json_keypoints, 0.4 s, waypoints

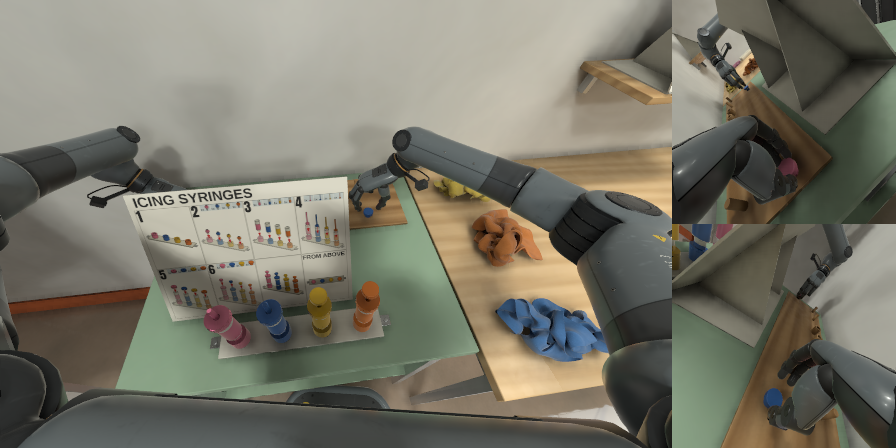R 621 -67 56, 0 0 -100, 0 100 0, 39, tips 17 19 123, 26 75 124, 6 75 124, -13 40 67. L 548 451 39, 0 0 -100, 0 100 0, 21, tips 17 -28 123, 25 -67 125, 6 -65 125, -13 -40 64. Base. Camera 126 4 598, 61 3 -79, 5 -100 0
{"right": {"points": [621.4, -66.7, 175.5, 621.6, -96.3, 55.5, 621.3, -37.1, 55.6], "thumb": [16.9, 18.8, 123.2], "index": [26.1, 74.5, 124.3], "middle": [5.6, 74.5, 123.9], "ring": [-13.1, 39.9, 66.6]}, "left": {"points": [547.8, 451.1, 158.8, 548.3, 471.6, 38.8, 548.4, 430.5, 38.9], "thumb": [16.9, -28.5, 123.4], "index": [25.3, -66.9, 124.6], "middle": [5.6, -65.3, 124.8], "ring": [-13.2, -40.3, 63.8]}, "base": [0.0, 0.0, 0.000]}

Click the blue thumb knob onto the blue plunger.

{"right": {"points": [620.7, -66.4, 176.0, 620.9, -95.9, 56.0, 620.7, -36.8, 56.1], "thumb": [17.0, 18.6, 123.2], "index": [25.8, 74.6, 124.3], "middle": [5.6, 74.6, 123.9], "ring": [-13.3, 39.8, 66.0]}, "left": {"points": [547.7, 451.1, 228.8, 548.3, 464.2, 108.8, 548.4, 437.8, 108.9], "thumb": [17.8, -42.2, 119.5], "index": [25.3, -60.7, 122.7], "middle": [5.6, -57.3, 121.9], "ring": [-13.2, -40.3, 60.8]}, "base": [0.1, 0.0, 0.000]}
